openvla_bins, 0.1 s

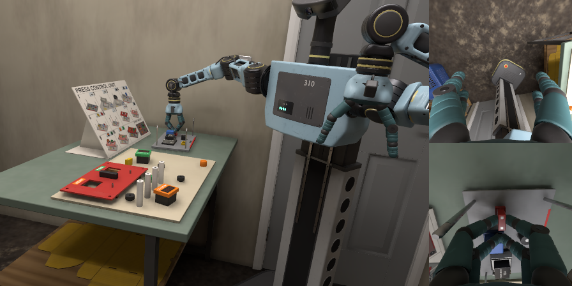R -202 -68 1551, -2 97 23, 100 4 -7, 5, tips 19 -9 129, 19 13 130, -19 5 130, -19 -4 130. L 286 -2 619, -9 95 28, -90 -20 38, 112, tips 19 66 131, 19 -66 131, -19 -66 131, -19 66 131. Base. Camera 1237, 9 -96 -28

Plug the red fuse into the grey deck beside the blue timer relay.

128 130 129 128 128 128 0 128 128 128 128 128 128 128 128 128 128 128 128 128 128 128 128 128 128 255 128 128 128 128 128 128 128 128 128 128 128 128 128 128 128
